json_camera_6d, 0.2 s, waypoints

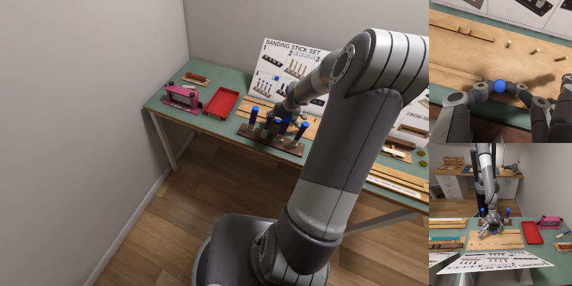R 331 -117 928, 7 23 97, 98 18 -12, 21, tips 0 -25 175, 30 122 159, 0 20 177, -30 121 161. Base. Camera 715, 0 -58 -82
{"arm": {"position": [0.331, -0.117, 0.928], "rotation": [0.205, -0.956, 0.211, 0.976, 0.184, -0.117], "gripper": 0.021, "thumb": [0.000, -0.025, 0.175], "index": [0.030, 0.122, 0.159], "middle": [0.000, 0.020, 0.177], "ring": [-0.030, 0.121, 0.161]}, "base": [0.000, 0.000, 0.000]}

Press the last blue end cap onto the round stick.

{"arm": {"position": [0.333, -0.115, 0.930], "rotation": [0.205, -0.955, 0.214, 0.976, 0.182, -0.123], "gripper": 0.005, "thumb": [0.000, 0.005, 0.161], "index": [0.030, 0.114, 0.165], "middle": [0.000, -0.020, 0.155], "ring": [-0.030, 0.114, 0.167]}, "base": [0.000, 0.000, 0.000]}
